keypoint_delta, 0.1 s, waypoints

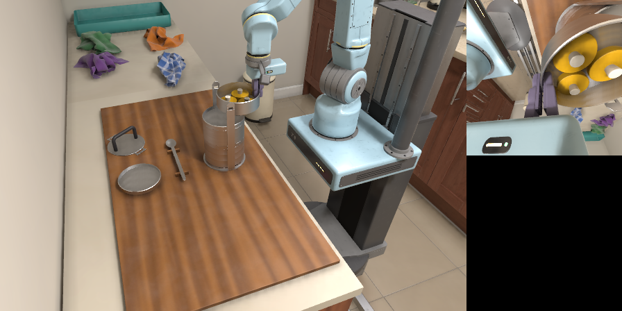R 66 482 892, 1 100 0, -94 1 -34, 3. Base. Camera 1544, 0 62 78, 100 0 0

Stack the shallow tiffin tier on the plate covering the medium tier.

R501508500495501500504501503 B500499500
